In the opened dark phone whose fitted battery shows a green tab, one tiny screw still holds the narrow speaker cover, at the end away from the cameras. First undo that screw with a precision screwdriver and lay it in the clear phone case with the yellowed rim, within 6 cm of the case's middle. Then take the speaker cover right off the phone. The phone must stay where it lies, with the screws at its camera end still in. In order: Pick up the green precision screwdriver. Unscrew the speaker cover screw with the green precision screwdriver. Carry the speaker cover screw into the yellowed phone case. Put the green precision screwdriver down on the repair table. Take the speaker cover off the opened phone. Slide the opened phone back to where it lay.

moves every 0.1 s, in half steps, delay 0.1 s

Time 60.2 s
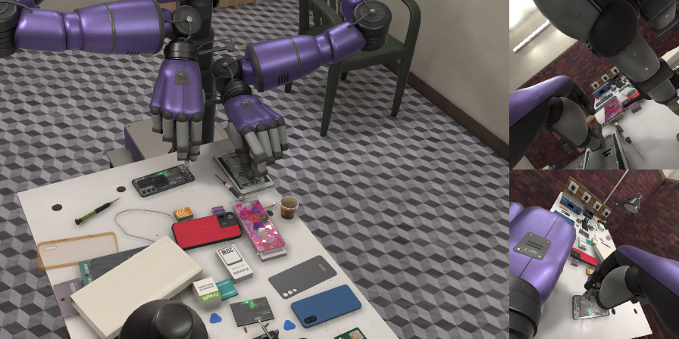C540 R476757573498599489507489401000t528570717i542592720m511592719r482575598l461573589e361673576 L524768560525578443469562572012t529446696i530390698m511424630r483430616l463431604e602702675

R500502503i498495498
R500498503t500509497
R499494504
R499492504
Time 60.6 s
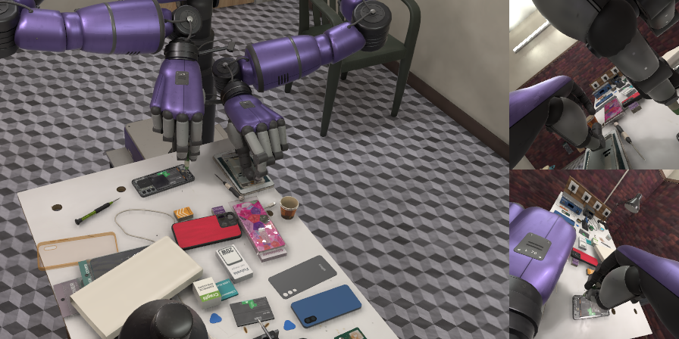C540 R476757574498599489507489401000t527570717i541592720m510592719r482575598l461573589e361673576 L524768560525578443468562572012t529446696i530390698m511424630r483430616l463431604e602702675

R501490506t500506499i499496499m500497499
R501496506
hold
R499502502i499496498
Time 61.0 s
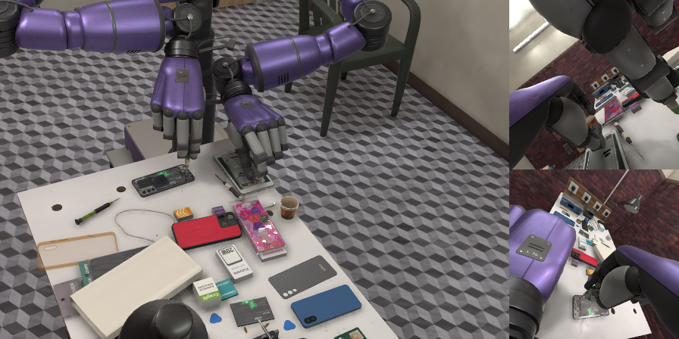C540 R476756574498599489507489401000t527569718i542592720m510592719r482575598l461573589e361673576 L524768560525578443469562572012t529446696i530390698m511424630r483430616l463431604e602702675

hold
hold
hold
R499496504
hold
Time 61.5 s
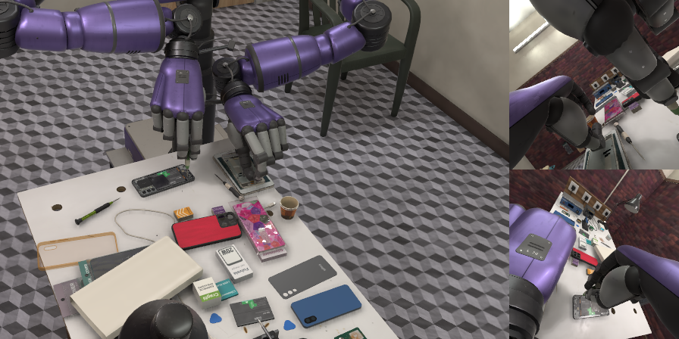C540 R476757574498599489507489401000t528570718i542592719m510592719r482575598l461573589e361673576 L524768560525578443469562572012t529446696i530390698m511424630r483430616l463431604e602702675

R500500503
R499504502
R499506502
R499504502
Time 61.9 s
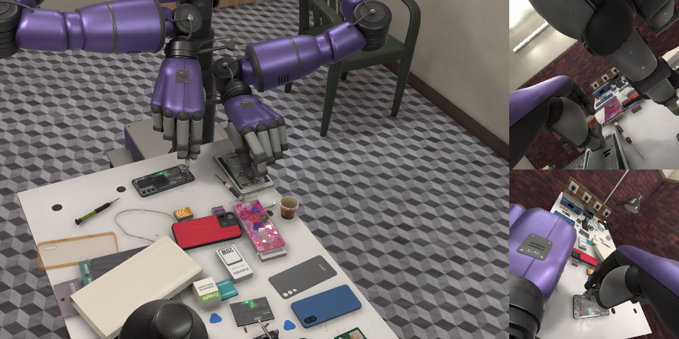C540 R476757574498599489507489401000t528570718i542592719m510592719r482575598l461573589e361673576 L524768560525578443469562572012t529446696i530390698m511424630r483430616l463431604e602702675

hold
Rt500508497i499495498m500496498
Rt500509497
R499504504i498494498m500495498
R499502504
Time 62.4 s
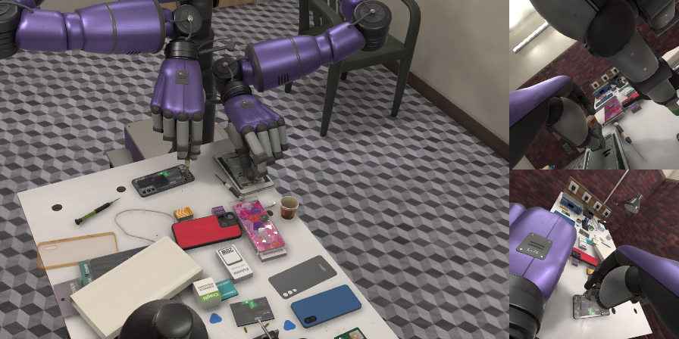C540 R476757574498599489507489401000t528570717i542592719m510592719r482575598l461573589e361673576 L524768560525578443469562572012t529446696i530390698m511424630r483430616l463431604e602702675

R498496503
R499492502
R499492504t500507497i499495498m500496498
Rt499506498i499496499m500497499e507494498
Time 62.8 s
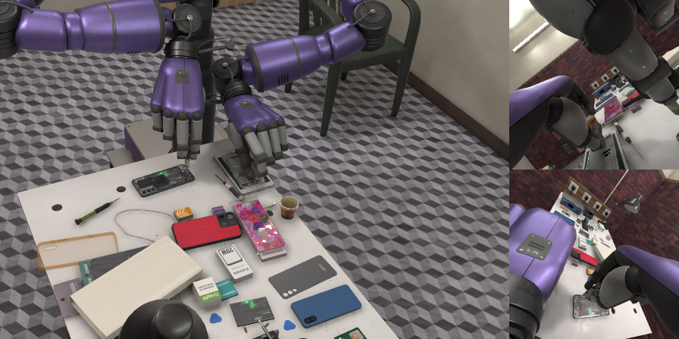C540 R476756574498599489507489401000t528570717i542592719m510592719r482575598l461573589e361673576 L524768560525578443469562572012t529446696i530390698m511424630r483430616l463431604e602702675

R499500504
R499504502
R499508502
R500506503
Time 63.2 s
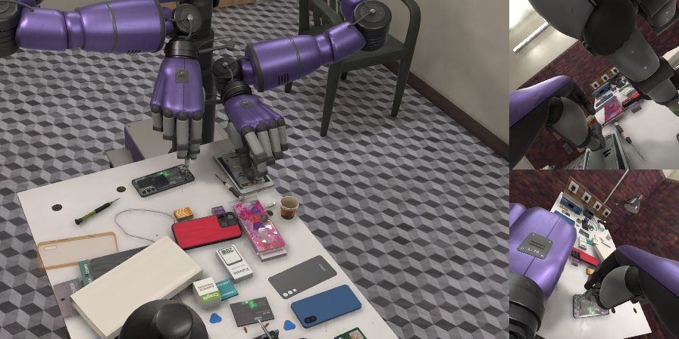C540 R476757574498599489507489401000t527569717i542592720m510591719r482575598l461573589e361672576 L524768560525578443469562572012t529446696i530390698m511424630r483430616l463431604e602702675

hold
Rt500507498i499496498m500497498
Rt500509497i499495498m500496498
Rt500510497
hold
R499496502i498495498
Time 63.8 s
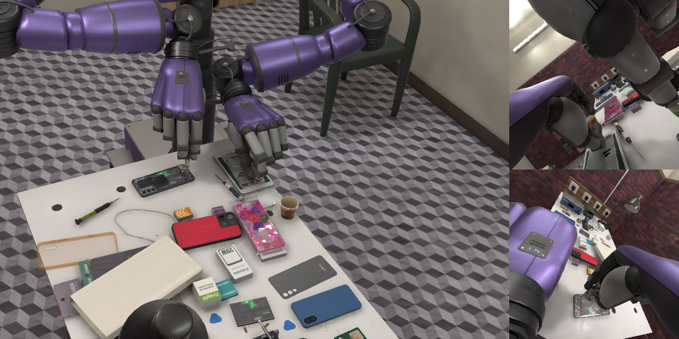C540 R476757575498599489507489401000t528570717i542592719m511591719r482575598l461573589e362673576 L524768560525578443469562572012t529446696i530390698m511424630r483430616l463431604e602702675

R499492502
R499492502t500507497
Rt499506499i499496499m500497499
R500500503
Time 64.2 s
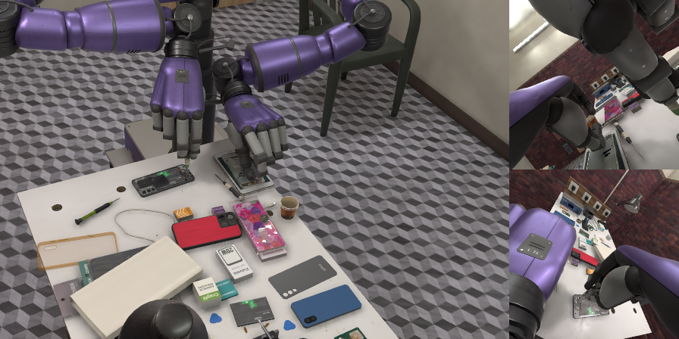C540 R476756575498599489507489401000t528569717i542592719m511591719r482575598l461573589e361672576 L524768560525578443469562572012t529446696i530390698m511424630r483430616l463431604e602702675

R502504501
R499504502
R499504502
Rt500507497m500496498
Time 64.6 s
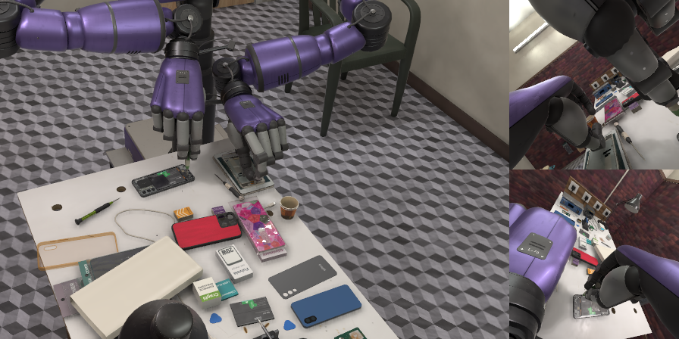C540 R476757574498599489507489401000t527570718i542592720m511592719r482575598l461573589e361673576 L524768560525578443469562572012t529446696i530390698m511424630r483430616l463431604e602702675

Rt500508497i498495498
Rt500509497i498494498m500495498
hold
hold
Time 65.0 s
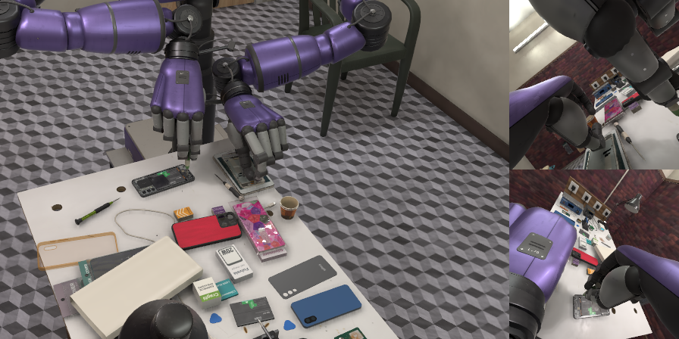C540 R476757574498599489507489401000t528570717i541592720m511591719r482575598l461573589e361673576 L524768560525578443469562572012t529446696i530390698m511424630r483430616l463431604e602702675

R498502503500492500500
R496502505500482500500
R495502504501472498500
R494502501500462497500e425492527
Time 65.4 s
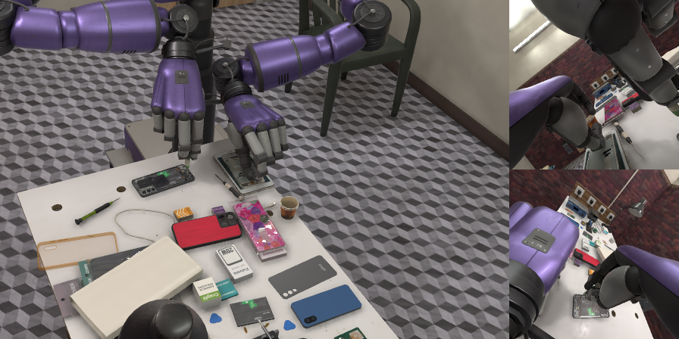C540 R476757575499599489517489402000t528569717i541591720m511591719r482575598l461573589e358672577 L524768560525578443469562572012t529446696i530390698m511424630r483430616l463431604e602702675

R492502501500450497500
R490502503501444498500
R490502500501440496500e388488556
R490504500502440494500
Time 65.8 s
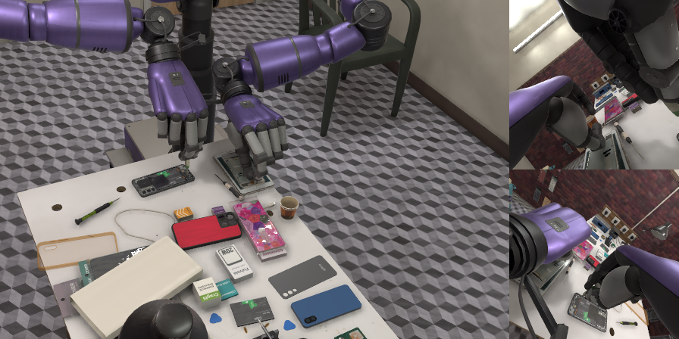C540 R476757574501599489558490419000t528570717i541591720m511591719r482575598l461573589e334668587 L524768560525578443469562572012t529446696i530390698m511424630r483430616l463431604e602702675

R488504499503442492500
R490504497503444492500
R490502497500450493500
R492502497500458493500
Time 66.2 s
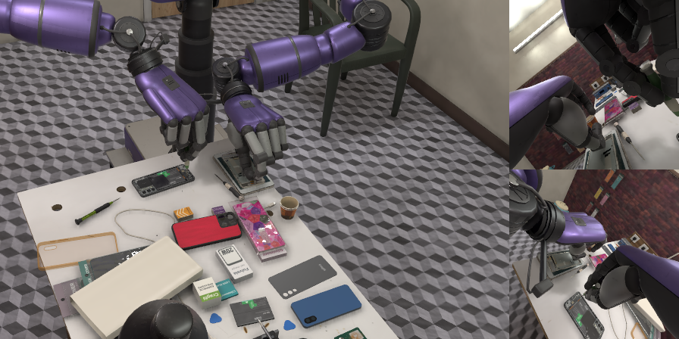C540 R475757574505600492585491448000t528569717i541591720m511591719r482575598l461573589e321665595 L524768560525578443469562572012t529446696i530390698m511424630r483430616l463431604e602702675

R494504498502462494500e487486508
R494504495501464496500
R495502494501466496500e512482491
R495502496502468497500
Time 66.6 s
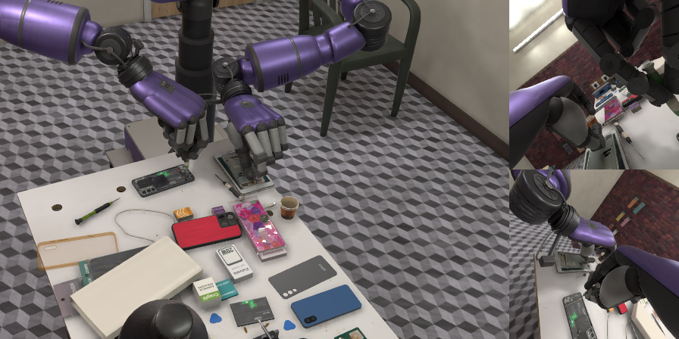C540 R474757574510599495597489480000t528569717i541591720m511591719r482575598l461573589e315661600 L524768560525578443469562572012t529446696i530390698m511424630r483430616l463431604e602702675

R496502495501468498500
R498504496500466500500
R500504497502466501500e538496469
R498502499503466500500
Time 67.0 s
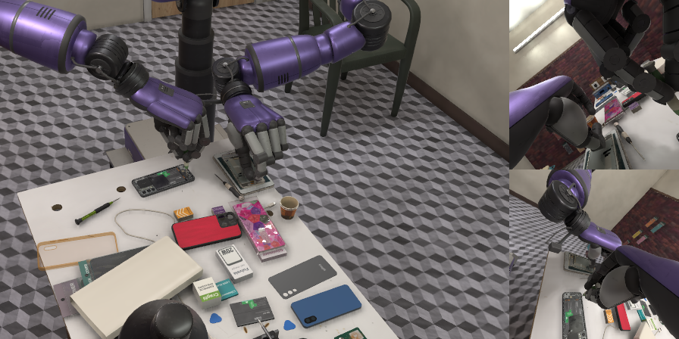C540 R474757573511599497599489504000t528569717i541591720m511591719r482575598l461573589e317660599 L524768560525578443469562572012t529446696i530390698m511424630r483430616l463431604e602701675

R498504496502462501500
R500504497502456501500
R500504497502450501500e571514451
R502502497502446501500
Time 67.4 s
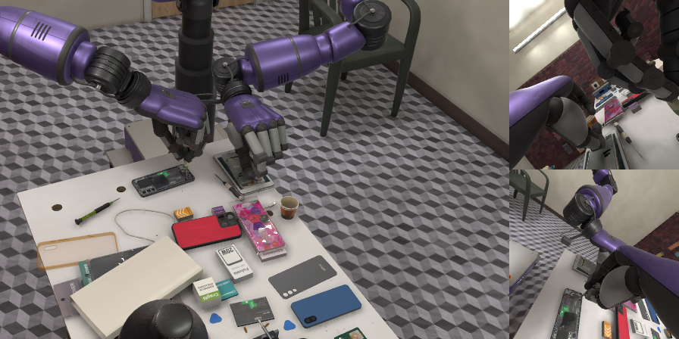C540 R474757572512599501593488535000t528569717i541592720m511591719r482575598l461573589e322662594 L524768560525578443469562572012t529446696i530390698m511424630r483430616l463431604e602701675

R502502497500442503500
R502504497500442503500e610514440
R505502496500442503500
R505502496499440504500
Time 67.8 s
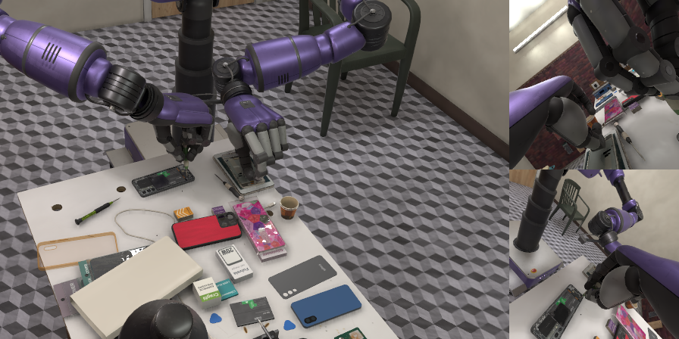C540 R474757571512599506568487572000t528570717i541592720m511591719r482575598l461573589e336664586 L524768560525578443469562572012t529446696i530390698m511424630r483430616l463431604e602702675

R506502499498440506500e628508448
R506502499498440506500
R506502499498440506500e631504461
R507502500498440506500
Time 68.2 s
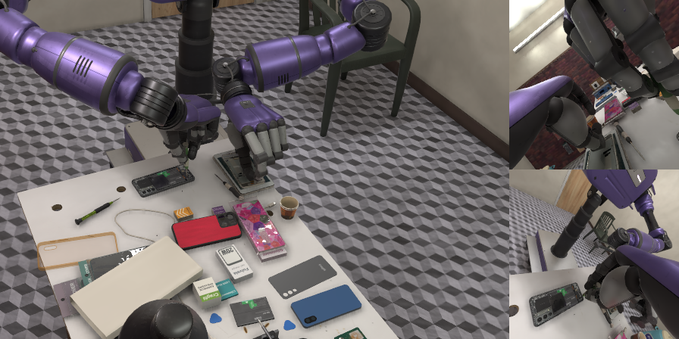C540 R475757571508599511522487597000t528570717i541592720m511591719r482575598l461573589e361665576 L524768560525578443469562572012t529446696i530390698m511424630r483430616l463431604e602702675

R507502500495440506500e633500472
R509502502495440506500
R506502502496446505500
R505502504496456505500e597502490
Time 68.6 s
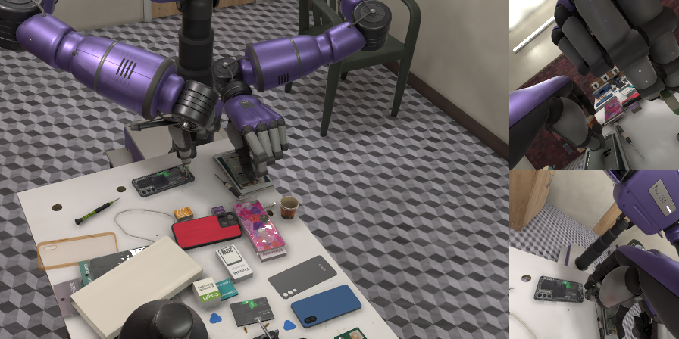C540 R476757570503599512483489598000t528570717i541592720m511591719r482575598l461573589e377665573 L524768560525578443468562572012t529446696i530390698m511424630r483430616l463431604e602702675

R503502502496466505500
R503502502496474505500
R500502503498484503500
hold
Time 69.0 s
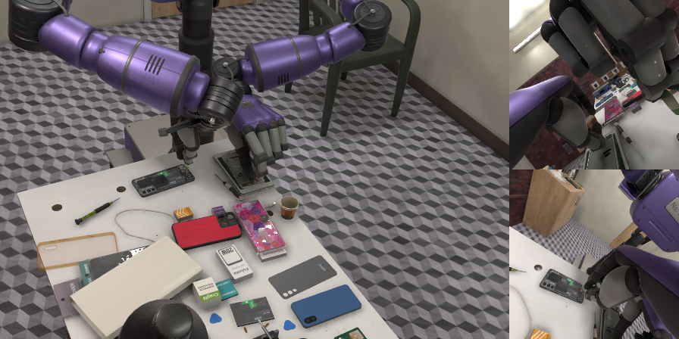C540 R476757570499599511460489591000t528570717i541592720m511591719r482575598l461573589e389663571 L524768560525578443468562572012t529446696i530390698m511424630r483430616l463431604e602702675

hold
hold
R500498503
R499494502
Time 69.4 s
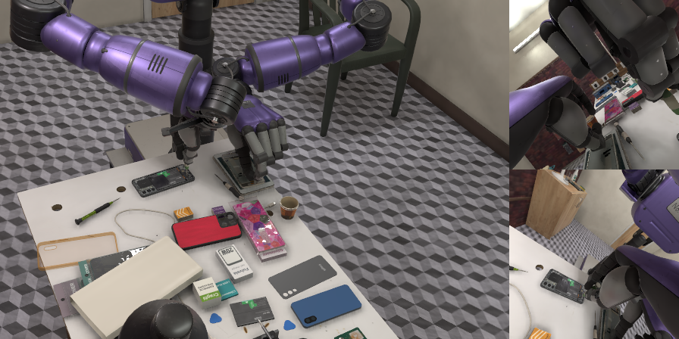C540 R476757570498599511459489591000t528570717i541592720m511591719r482575598l461573589e389663571 L524768560525578443469562572012t529446696i530390698m511424630r483430616l463431604e602702675

R499490502t499508497i499495498m500497498
R499488502t499506498i499496498
R500490503
R498494503500502500500m500497499
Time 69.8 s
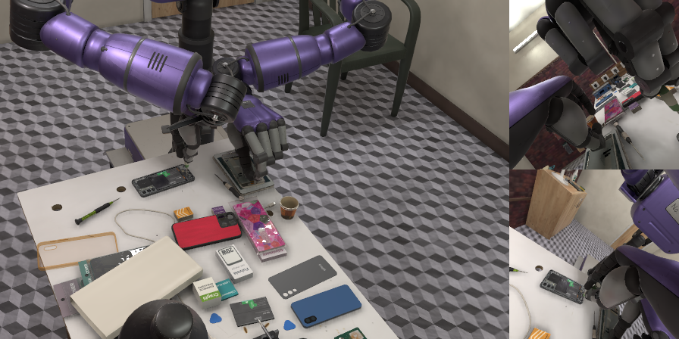C540 R476755570498599511460490591000t528569717i542592719m511591719r482575598l461573589e389663571 L524768560525578443469562572012t529446696i530390698m511424630r483430616l463431604e602702675

R498496503500514500500
R496496502500530500500e493508500
R493496502501548498500t499507497
R492494501501562498500t500509497i498495498m500496498e434512508
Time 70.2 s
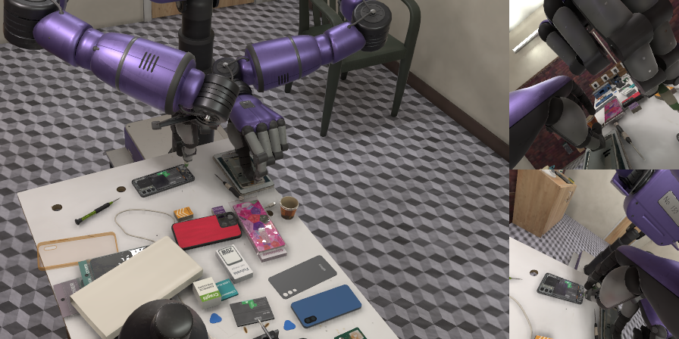C540 R476755571499599510480490597000t528569717i542592719m511591719r482575598l461573589e382662572 L524768560525578443468562572012t529446696i530390698m511424630r483430616l463431604e602702675

R490492503501578496500t500510497
R489492504501588496500e382514524
R488494506502592494500i499494498e372508534
R491492506502592491500e369506545
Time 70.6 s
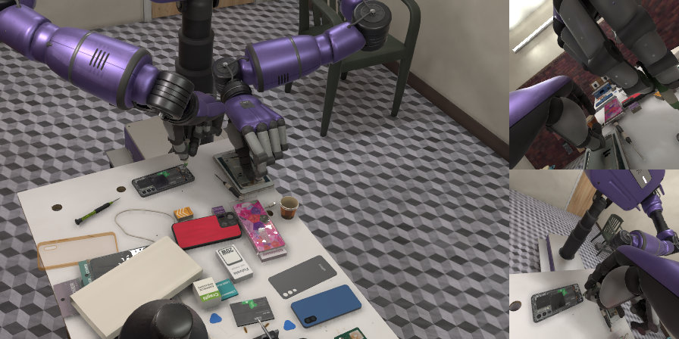C540 R475755571503600507543492590000t528570717i542592719m511591719r482575598l461573589e355661578 L524768560525579443469562572012t529446696i530390698m511424630r483430616l463431604e602702675

R492490507502586491500e381506549
R491492508500578493500e400506548
R494494508499572492500e417504545
R497494508499560492500e438500536
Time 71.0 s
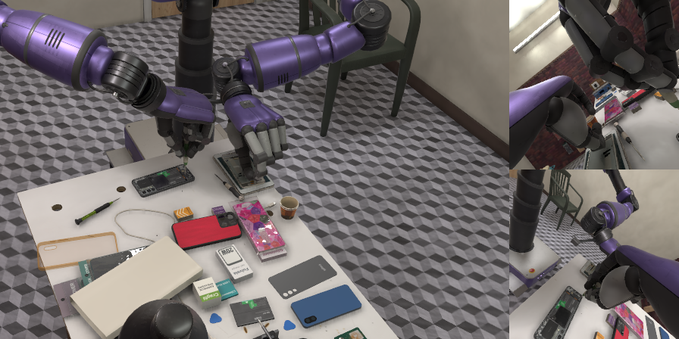C540 R474754572507600503584493554000t528570717i542592719m511591719r482575598l461573589e336660586 L524768560525579443469562572012t529446696i530390698m511424630r483430616l463431604e602701675

R497492508499546492500e458498526
R497494508499540494500
R498496506501540496500
R498496509500540497500
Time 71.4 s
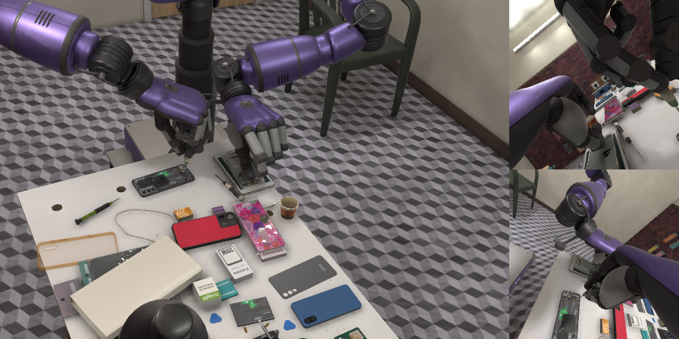C540 R474753572509600499598491519000t528570717i542592719m511591719r482575598l461573589e322658595 L524768560525578443469562572012t529446696i530390698m511424630r483430616l463431604e602702675

R500496507498538496500
R501496508497534498500
R501498508498534499500
R501498508498534499500
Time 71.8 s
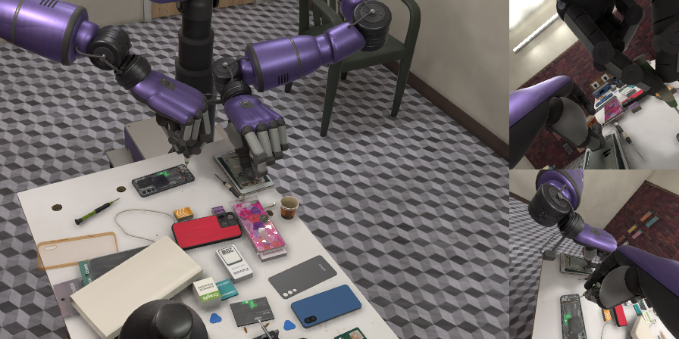C540 R475753573509599496598490485000t528570717i542592719m511591719r482575598l461573589e316657599 L524768560525578443469562572012t529446696i530390698m511424630r483430616l463431604e602702675

R500498507500534500500
R500498507499536502500
R502500507497538500500
R504500508497540500500
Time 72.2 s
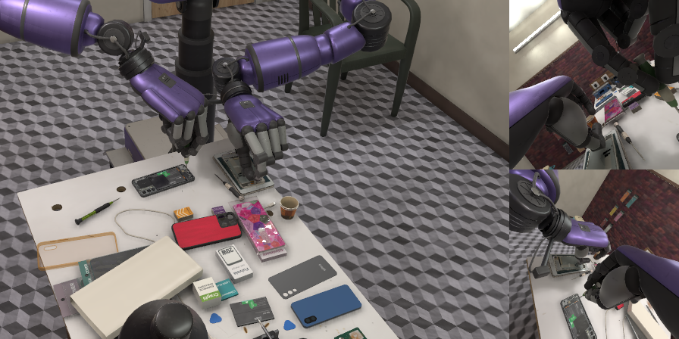C540 R475753574508599494591490461000t528570717i542592719m511591719r482575598l461573589e316658599 L524768560525578443469562572012t529446696i530390698m511424630r483430616l463431604e602702675

R504500508499542502500
R505500506499542502500
R506500505500550503500e582502444
R505500504499560504500e610494430
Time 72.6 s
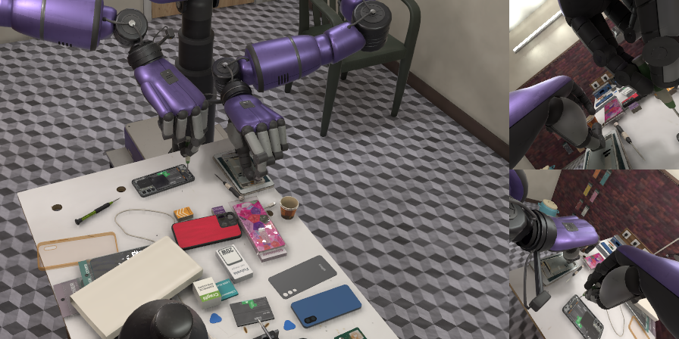C540 R475753574507599491568489428000t528570717i542592719m511591719r482575598l461573589e325661592 L524768560525578443469562572012t529446696i530390698m511424630r483430616l463431604e602702675

R506500505498564506500
R509502504500564507500
R510500503500562507500
R506502505500552510500e641504448
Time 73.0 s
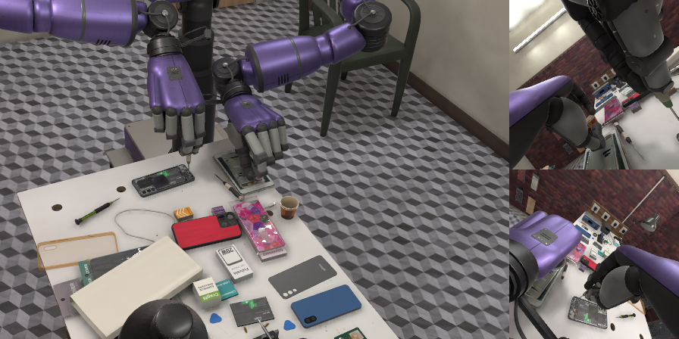C540 R476753574504599489530489405000t528570717i542592719m511591719r482575598l461573589e343662582 L524768560525578443469562572012t529446696i530390698m511424630r483430616l463431604e602702675

R505502504500536510500e608500466
R503500502498518509500
R499502504500506507500
hold
